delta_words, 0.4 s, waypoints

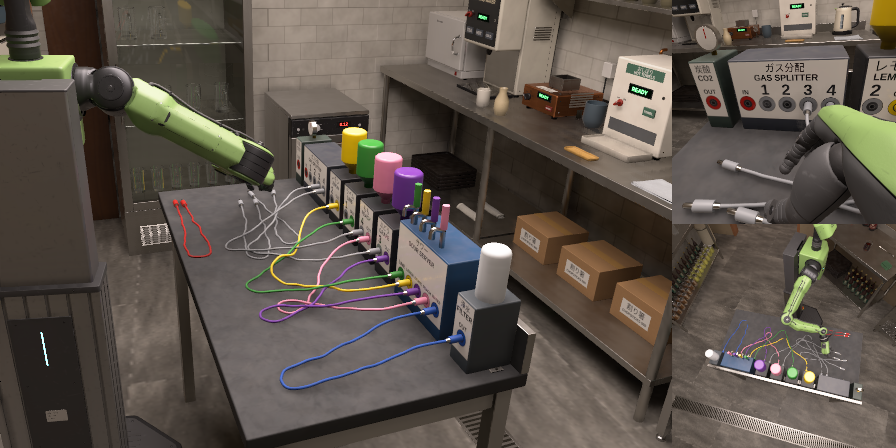R -208 760 1876, -12 79 60, 96 -5 27, 18, tips 15 24 125, 15 70 125, 7 44 74, -10 40 66. Base. Camera 845, 2 42 91, 100 -4 0

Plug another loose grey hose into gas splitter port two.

R left 1 down 25 tipnear 1 ccw 1 tipleft 1 open 1t500500500i500501500m500500499r500500500 B500500500
